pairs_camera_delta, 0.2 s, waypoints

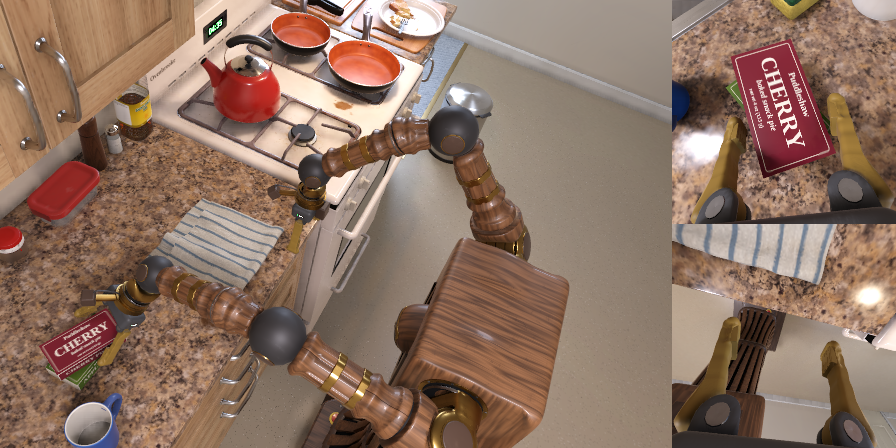R -76 17 1318, -16 61 77, 41 -67 62, 100. L -488 226 1113, -71 62 33, -54 -78 31, 100. Camera 1128, 16 -61 -77

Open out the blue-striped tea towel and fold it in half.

R: position x=+0 y=+0 z=+0 rotation rx=+0.0 ry=-0.1 rz=+0.0 | L: position x=-1 y=+0 z=+0
